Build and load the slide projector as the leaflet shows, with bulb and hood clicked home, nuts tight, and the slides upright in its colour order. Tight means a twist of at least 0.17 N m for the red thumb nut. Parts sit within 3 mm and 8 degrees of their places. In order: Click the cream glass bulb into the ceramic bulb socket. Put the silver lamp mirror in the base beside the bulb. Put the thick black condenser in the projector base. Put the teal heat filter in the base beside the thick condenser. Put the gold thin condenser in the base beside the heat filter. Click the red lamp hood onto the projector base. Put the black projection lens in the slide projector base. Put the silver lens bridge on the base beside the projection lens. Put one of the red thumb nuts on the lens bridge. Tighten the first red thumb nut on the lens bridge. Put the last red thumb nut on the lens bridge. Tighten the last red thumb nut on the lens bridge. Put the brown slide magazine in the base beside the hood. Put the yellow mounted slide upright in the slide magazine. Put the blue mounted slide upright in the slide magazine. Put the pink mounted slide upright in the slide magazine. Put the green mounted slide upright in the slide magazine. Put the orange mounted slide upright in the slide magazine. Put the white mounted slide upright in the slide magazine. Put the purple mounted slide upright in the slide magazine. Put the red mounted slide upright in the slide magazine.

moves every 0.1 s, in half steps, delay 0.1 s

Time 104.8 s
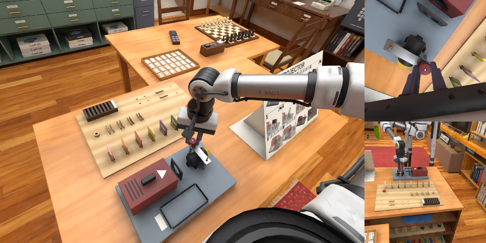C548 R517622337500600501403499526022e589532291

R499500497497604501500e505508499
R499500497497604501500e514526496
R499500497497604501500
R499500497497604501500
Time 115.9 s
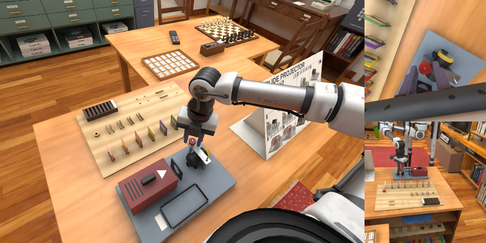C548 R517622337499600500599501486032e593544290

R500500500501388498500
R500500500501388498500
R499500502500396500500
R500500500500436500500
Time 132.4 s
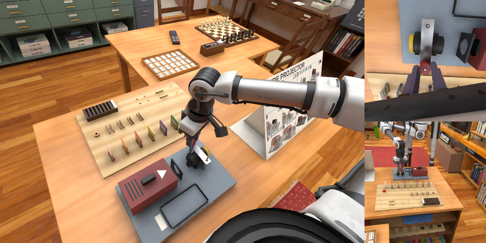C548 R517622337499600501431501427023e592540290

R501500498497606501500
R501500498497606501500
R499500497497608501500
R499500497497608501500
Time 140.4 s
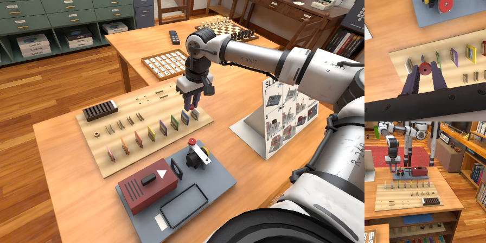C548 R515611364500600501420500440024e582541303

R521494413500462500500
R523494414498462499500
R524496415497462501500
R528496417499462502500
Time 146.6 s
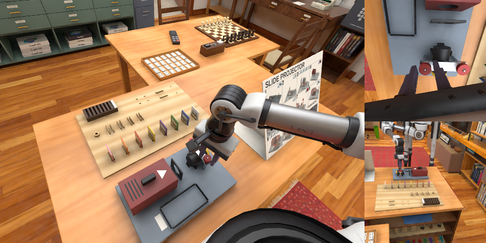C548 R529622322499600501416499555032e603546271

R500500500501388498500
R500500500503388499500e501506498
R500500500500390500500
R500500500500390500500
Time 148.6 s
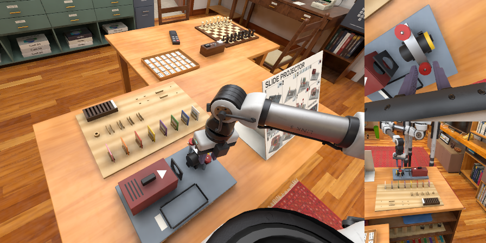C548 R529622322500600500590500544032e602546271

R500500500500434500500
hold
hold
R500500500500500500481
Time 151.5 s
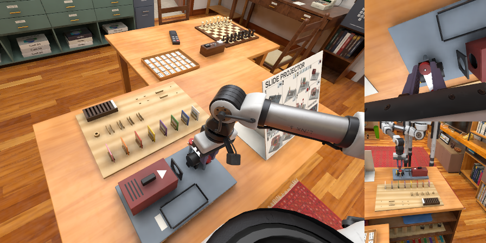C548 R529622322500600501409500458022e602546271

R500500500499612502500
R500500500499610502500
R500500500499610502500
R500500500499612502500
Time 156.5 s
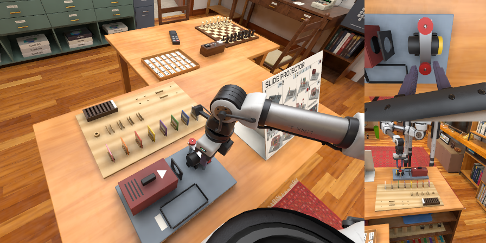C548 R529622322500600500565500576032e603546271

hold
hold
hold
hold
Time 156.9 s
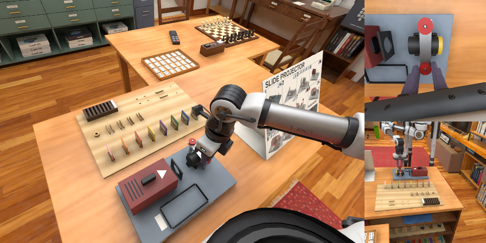C548 R529622322500600500566500575024e603546271

R500500500500508500500
R500500500500546500500
R500500500500588500500
R500500500500606500500
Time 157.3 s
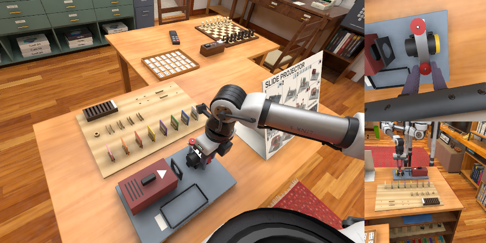C548 R529622322500600501582500557023e603546271

R500500500498610499500
R500500500498610499500
R500500500500612500500e501504498
R500500500500612500500
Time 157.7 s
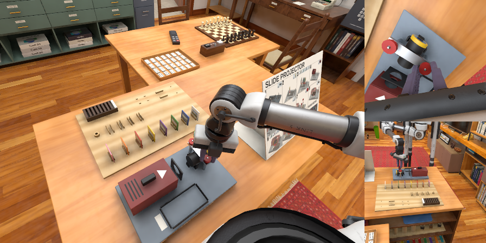C548 R529622322500600500598500479023e602546271

R500500500500610500500
R500500500500610500500
R500500500500612500500
R500500500500612500500e504504498
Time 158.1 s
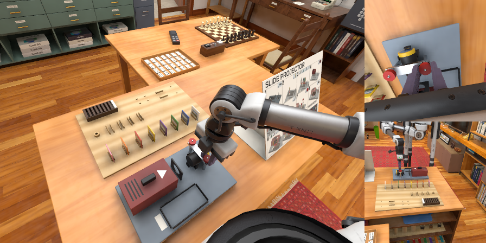C548 R529622322500600501550501413023e602546271

R500500500499610502500
R500500500499610502500
R500500500500612500500
R500500500498612499500
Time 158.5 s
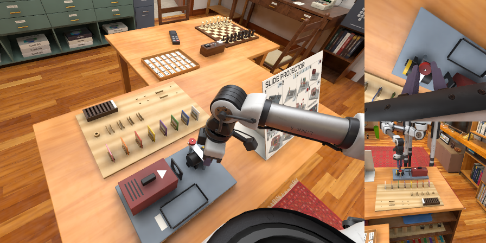C548 R529622322499600501469501405023e603546271

R500500500497610501500
R500500500499610502500
R500500500499612502500
R500500500497612501500e499504502
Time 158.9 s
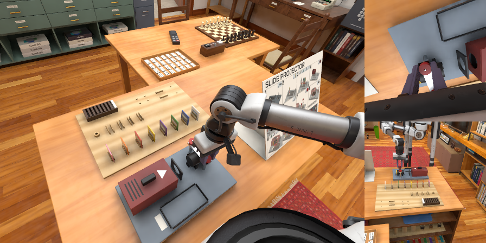C548 R529622322500600501409500459023e603546271

R500500500497610501500
R500498500500610500500
R500498500500612500500
R500498500500612500500e500504500
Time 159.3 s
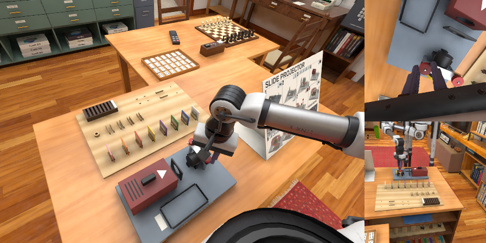C548 R529622322500600501408500540023e602546271

R500498500500610500500
R500498500500610500500
R500498500499612502500
R500498500499612502500
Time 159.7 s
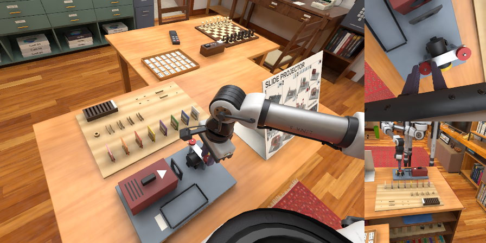C548 R529622322500600501468499595023e602546271

R500498500500604500515
R500498500500566500508e500504500
R500498500500524500500
R500498500500504500500
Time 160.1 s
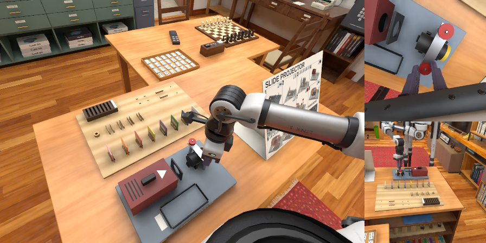C548 R529622322500600501528499596027e602546271

hold
hold
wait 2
R500500500500454500500
R500500500500408500500
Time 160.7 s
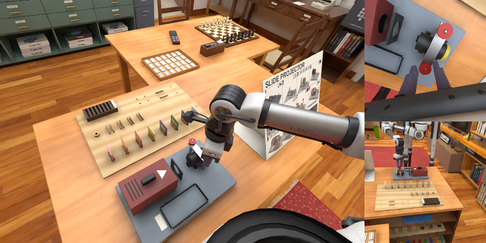C548 R529622322500600501528499596031e602546271

R500500500500390500500
R500500500500388500500
R500500500500388500500
R500500500500390500500e503508499
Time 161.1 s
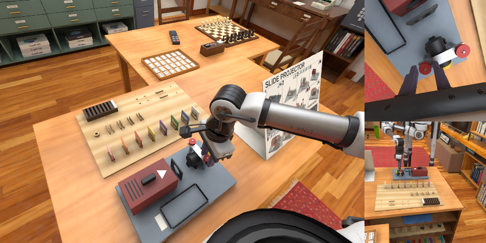C548 R529622322500600501455499589031e602545271

R500500500502390501500
R500500500502388501500
R501500498501388498500
R500500500500390500500
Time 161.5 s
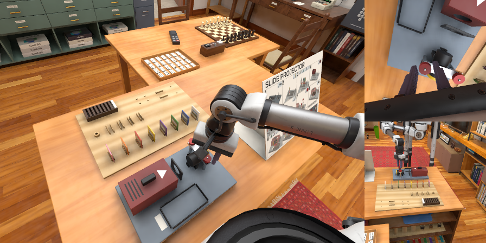C548 R529622322499600501403499526031e603546271

R500500500500390500500
R500500500502388501500
R500500500502388501500e502508497
R500500500500390500500
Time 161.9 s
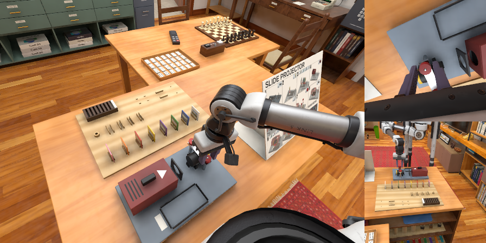C548 R529622322500600501416500446031e602545271

R500500500500390500500
R500500500500388500500
R500500500500388500500
R500500500500390500500
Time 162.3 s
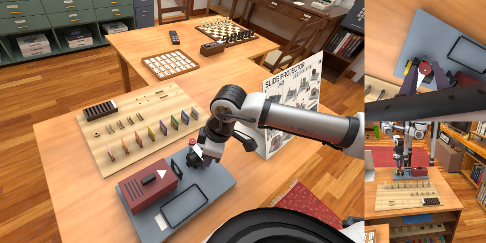C548 R529622322500600500484500401031e603546271

R500500500502390501500e502508497
R500500500502388501500
R500500500500388500500
R500500500501390498500
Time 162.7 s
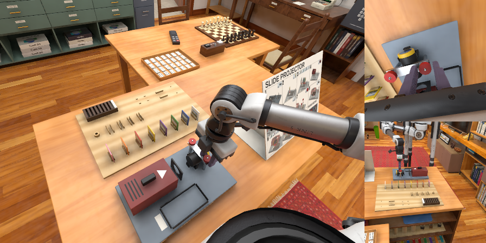C548 R529622322499600501562501422031e603547271

R500500500501390498500
R500500500500388500500e500504500
R500500500500388500500
R500500500500390500500
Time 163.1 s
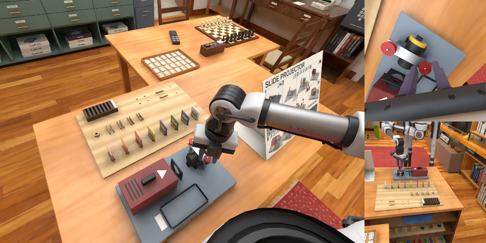C548 R529622322500600501600500494031e602546271

R500500500500390500500
R500500500500396500500
R500500500500434500500
hold
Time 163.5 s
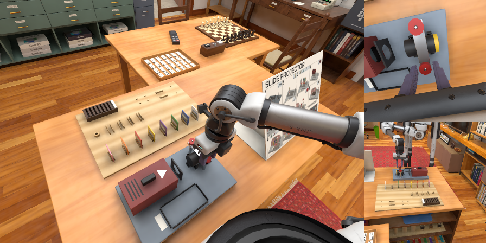C548 R529622322500600500573500568031e602546271

hold
R500500500500500500481
hold
hold
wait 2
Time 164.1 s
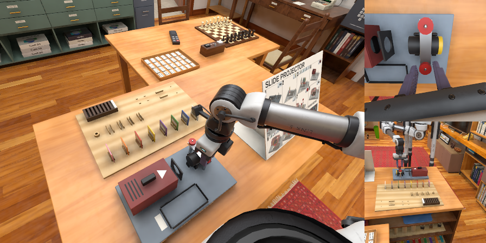C548 R529622322500600500566500576031e602546271

hold
R500500500500508500500
R500500500500546500500
R500500500500588500500e500504500
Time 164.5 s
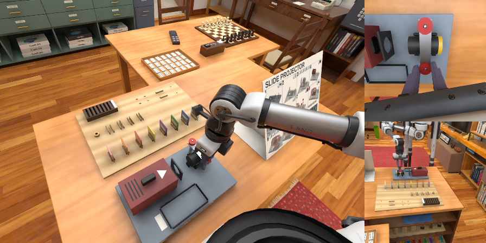C548 R529622322500600500567500574023e602546271

R500500500500608500500
R500500500500610500500
R500500500500610500500
R500500500500610500500e500502500
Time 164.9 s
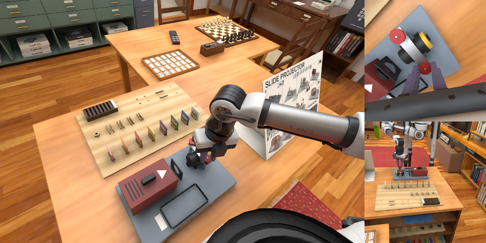C548 R529622322500600501599500510023e602546271

R500500500500612500500
R500500500499612502500
R500500500499610502500
R500500500500610500500e499504502
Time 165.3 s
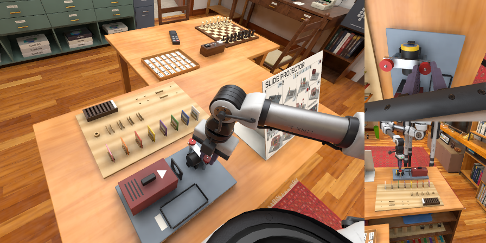C548 R529622322500600501574501433023e602546271

R500500500498612499500
R500500500500612500500
R500500500500610500500
R500500500499610502500
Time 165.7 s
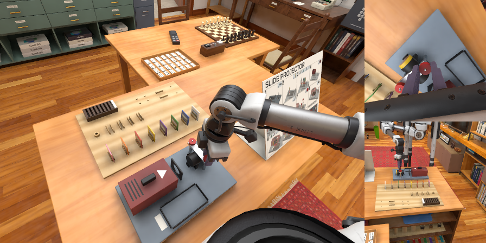C548 R529622322500600501500501400023e603546271

R500500500499610502500
R500500500499612502500
R500500500497612501500e499502502
R500500500497610501500
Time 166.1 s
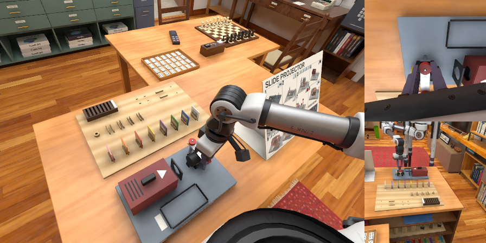C548 R529622322500600501426501432023e602546271

R500500500499610502500
R500500500500612500500e500502500
R500500500500612500500
R500500500500610500500
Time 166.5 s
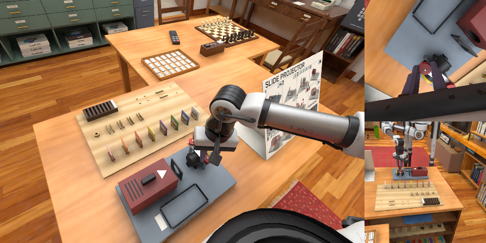C548 R529622322500600501400500509023e602546271

R500500500500610500500
R500500500500612500500e504504498
R500500500499612502500
R500500500499610502500
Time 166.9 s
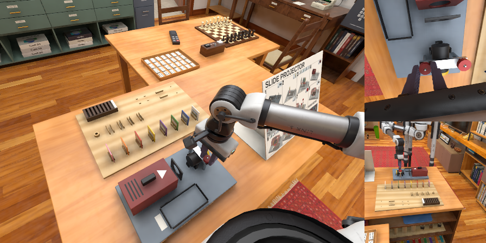C548 R529622322500600501440499580023e602546271

R500500500500610500500
R500500500498604499514
R500498500498566499509
R500498500500524500500
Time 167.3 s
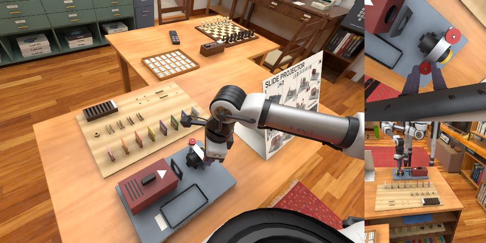C548 R529622322500600501517499599023e602546271

hold
hold
R500500500500500500500
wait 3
R500500500500456500500
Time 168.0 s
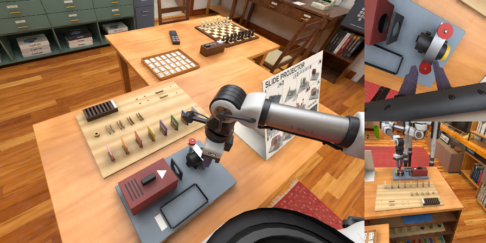C548 R529622322500600501527499596032e602546271

R500500500500412500500
R500500500500396500500e500506500
R500500500500396500500
R500500500500396500500
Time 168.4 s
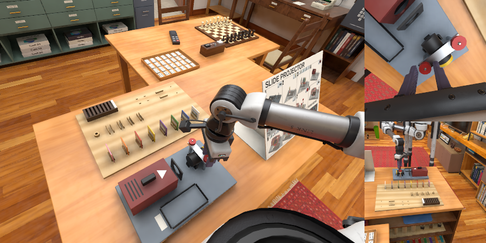C548 R529622322500600501476499597032e602546271

R500500500500394500500
R500502500500394500500
R500500500502396501500
R500500500502396501500
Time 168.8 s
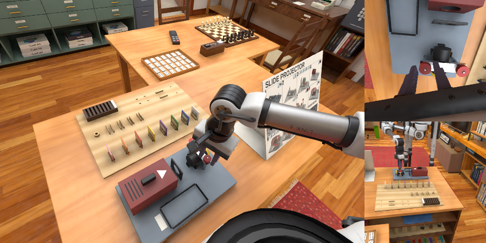C548 R529622322500600500414500551032e602546271

R500500500500394500500e503506499
R500500500501394498500
R500500500502396501500
R501500498500396500500
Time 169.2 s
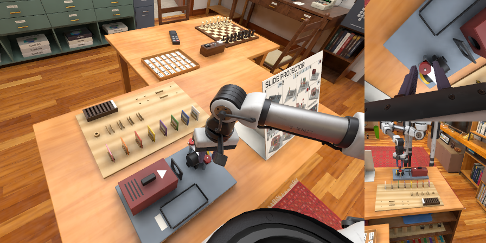C548 R529622322500600501403500475032e602546271

R500500500500396500500
R500500500500394500500
R500500500500394500500
R500500500502396501500e502506497
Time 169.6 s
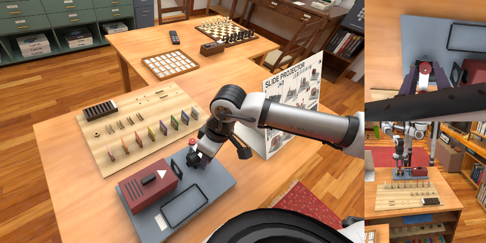C548 R529622322500600500449500414032e602546271

R500500500502396501500
R500500500500394500500
R500500500500394500500
R500500500500396500500
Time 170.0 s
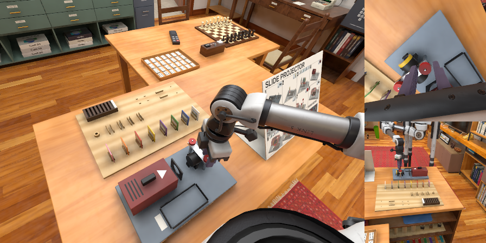C548 R529622322500600501526501403032e603546271

R500500500500396500500e503506499
R500500500500394500500
R500500500500394500500
R500500500501396498500
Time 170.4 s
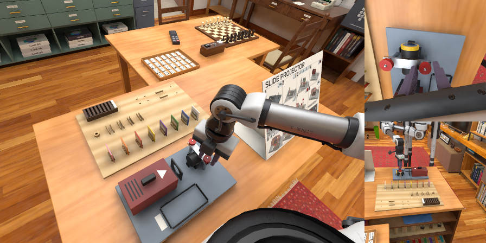C548 R529622322500600500587501450032e603546271

R500500500502396501500
R500500500500394500500
R500500500500402500500e499506502
R500500500500440500500
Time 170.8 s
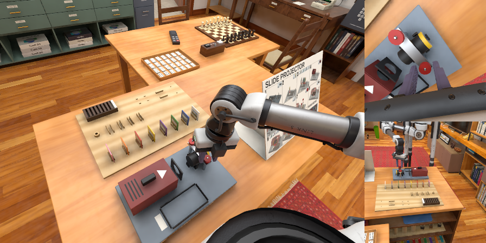C548 R529622322500600500596500527032e602546271

R500500500500478500500
hold
R500500500500500500480
hold
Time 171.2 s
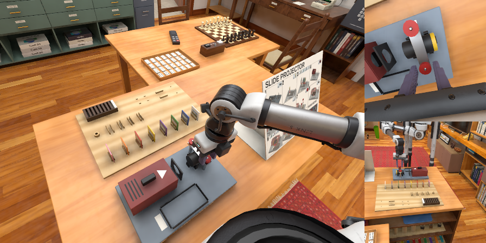C548 R529622322500600500585500552032e602546271

hold
hold
R500500500500508500500
R500500500500546500500
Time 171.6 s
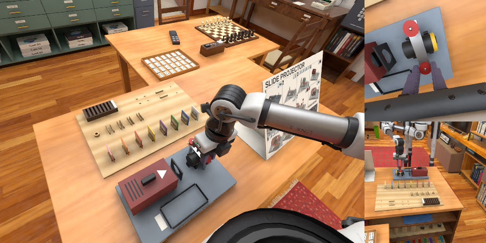C548 R529622322500600500585500552023e603546271

R500500500500588500500
R500500500500608500500
R500500500500610500500
R500500500500610500500
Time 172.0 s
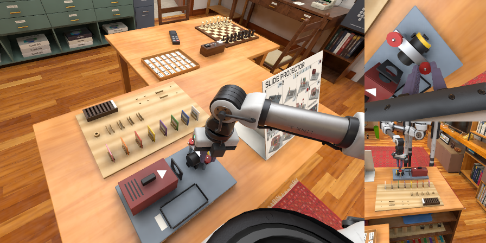C548 R529622322500600501600500500023e602546271

R500500500498610499500e502504501
R500500500498610499500
R500500500500610500500
R500500500500610500500
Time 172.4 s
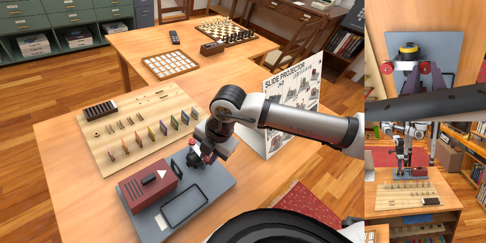C548 R529622322500600501568501426023e602546271

R500500500500610500500
R500500500499610502500
R500500500499612502500e501506498
R500500500497612501500
